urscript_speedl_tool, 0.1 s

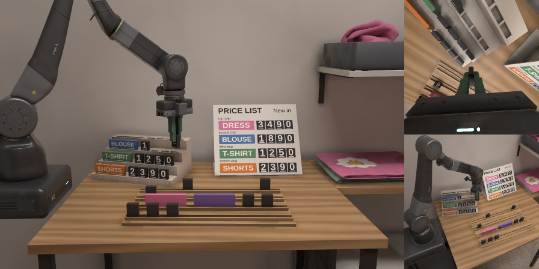R -88 272 1261, 0 100 -1, 77 0 64, 11. Base. Camera 1225, 0 20 98, 100 1 0

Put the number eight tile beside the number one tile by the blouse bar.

speedl(in_tool([0.204, 0.041, -0.004, -0.01, -0.03, -1.29]), a=5)
rq_move(255)
set_base([0.000, 0.000, 0.00])
